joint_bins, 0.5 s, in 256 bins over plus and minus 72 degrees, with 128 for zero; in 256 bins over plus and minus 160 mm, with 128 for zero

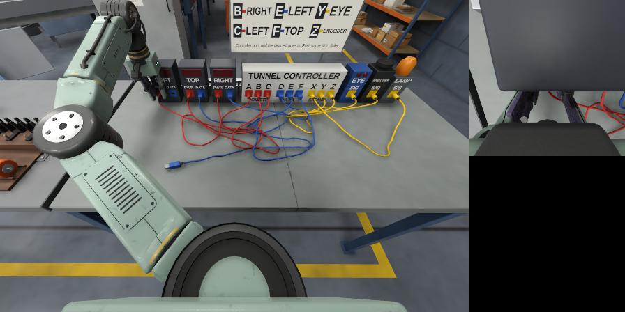R joints -57 102 78 57 -94 -98 -2, 829 295 62, 14 0 -99, -1 -100 0, 28. Torso joints 565. Base. Head 0 52. Camera 232 0 428, 62 0 -78, 0 -100 0

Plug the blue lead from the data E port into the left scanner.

115 141 120 148 118 117 86 59 128 128 128 128 128 128
